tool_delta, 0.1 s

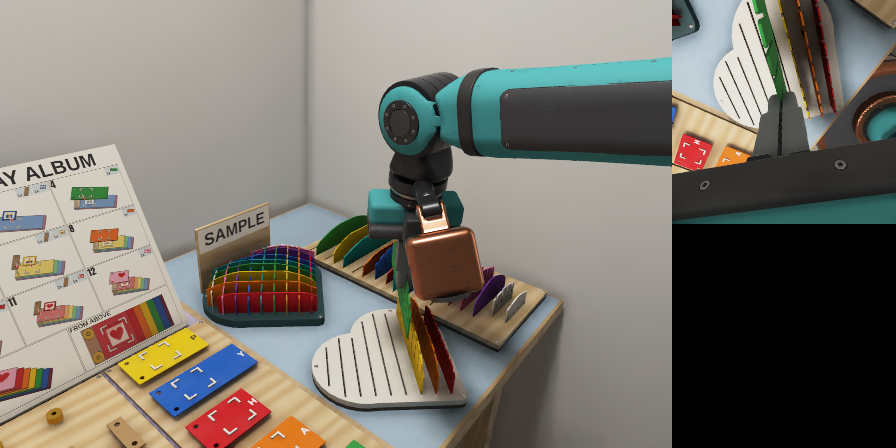R 104 352 568, 0 100 8, 100 0 1, 1. Base. Camera 482, 1 44 90, 100 -3 0

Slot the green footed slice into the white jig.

R473502539501500493499 B500500500
